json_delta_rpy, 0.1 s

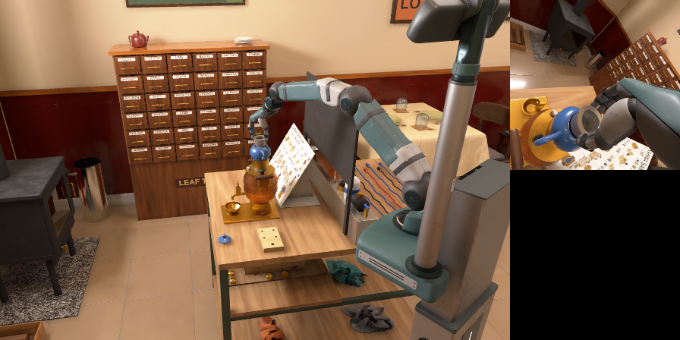R 790 -5 367, -2 -9 -100, 99 10 -3, 52, tips 15 12 125, 21 80 126, 4 80 125. Base. Camera -423 1030 974, 69 -58 -43, -64 -77 -1

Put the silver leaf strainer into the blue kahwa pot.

{"arm": {"position": {"x": 0.1, "y": 0.0, "z": -2.2}, "grip": 0.39}}
